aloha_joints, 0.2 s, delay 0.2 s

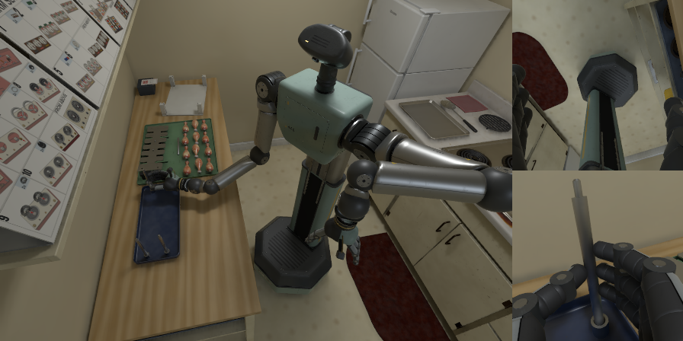R joints 6 -3 11 76 42 8 94, 601 -511 99, 61 -79 -1, -79 -61 -3, 7, tips 0 -19 144, 23 5 146, 0 6 146, -23 6 146. L joints 156 67 -140 138 -84 24 -90, 354 341 331, 0 0 -100, 48 -88 0, 126, tips 0 76 145, 23 -74 147, 0 -74 147, -23 -74 147. Torso joints 869. Base. Camera 800 462 1106, -46 -49 -74, -74 67 1
[2.722, 1.175, -2.443, 2.405, -1.459, 0.418, -1.568, 1.00, 0.000, 0.076, 0.145, 0.023, -0.074, 0.147, 0.000, -0.074, 0.147, -0.023, -0.074, 0.147, 0.111, -0.053, 0.185, 1.333, 0.741, 0.145, 1.640, 0.05, 0.000, -0.019, 0.144, 0.023, 0.005, 0.146, 0.000, 0.006, 0.146, -0.023, 0.006, 0.146, 0.869, 0.000, 0.000, 0.000]

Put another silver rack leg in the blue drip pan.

[2.722, 1.175, -2.443, 2.405, -1.458, 0.418, -1.568, 1.00, 0.000, 0.076, 0.145, 0.023, -0.074, 0.147, 0.000, -0.074, 0.147, -0.023, -0.074, 0.147, 0.120, -0.054, 0.191, 1.301, 0.738, 0.165, 1.653, 0.00, 0.000, -0.011, 0.141, 0.023, 0.001, 0.144, 0.000, 0.001, 0.144, -0.023, 0.001, 0.144, 0.869, 0.000, 0.000, 0.000]
